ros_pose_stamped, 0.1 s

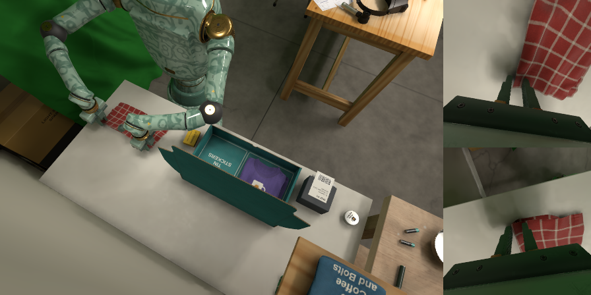R 526 -151 802, -1 -1 -100, -100 1 1, 22. L 530 112 803, 0 0 -100, -100 0 0, 22. Base. Camera 792 599 1864, -36 -17 -92, -46 89 2
right_pose: {position: {x: 0.5260, y: -0.1512, z: 0.8024}, orientation: {x: 0.703, y: -0.711, z: 0.002, w: 0.007}}
right_gripper: {position: 0.0217}
left_pose: {position: {x: 0.5295, y: 0.1119, z: 0.8026}, orientation: {x: 0.706, y: -0.708, z: 0.000, w: 0.001}}
left_gripper: {position: 0.0217}
base: {forward: 0.0000, left: 0.0000, turn_left: 0.000}

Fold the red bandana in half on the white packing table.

right_pose: {position: {x: 0.5252, y: -0.1519, z: 0.8058}, orientation: {x: 0.703, y: -0.711, z: 0.002, w: 0.006}}
left_pose: {position: {x: 0.5300, y: 0.1118, z: 0.8060}, orientation: {x: 0.707, y: -0.708, z: 0.001, w: 0.001}}
